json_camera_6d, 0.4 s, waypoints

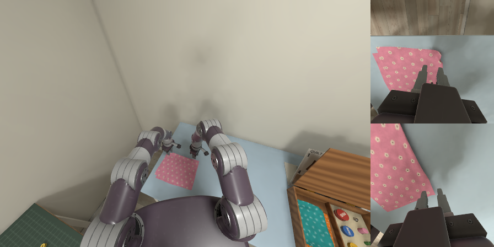R 79 250 962, 0 70 72, 53 -61 59, 27. L -124 225 979, 0 68 73, 53 -62 57, 26. Base. Camera 941, 0 -69 -73
{"right": {"position": [0.079, 0.250, 0.962], "rotation": [-0.845, -0.381, 0.375, 0.535, -0.608, 0.587], "gripper": 0.027}, "left": {"position": [-0.124, 0.225, 0.979], "rotation": [-0.847, -0.390, 0.362, 0.532, -0.622, 0.574], "gripper": 0.026}, "base": [0.000, 0.000, 0.000]}

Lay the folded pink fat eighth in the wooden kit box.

{"right": {"position": [0.060, 0.241, 0.962], "rotation": [-0.663, -0.536, 0.522, 0.748, -0.477, 0.461], "gripper": 0.031}, "left": {"position": [-0.123, 0.260, 0.938], "rotation": [-0.660, -0.547, 0.515, 0.751, -0.485, 0.448], "gripper": 0.032}, "base": [0.000, 0.000, 0.000]}
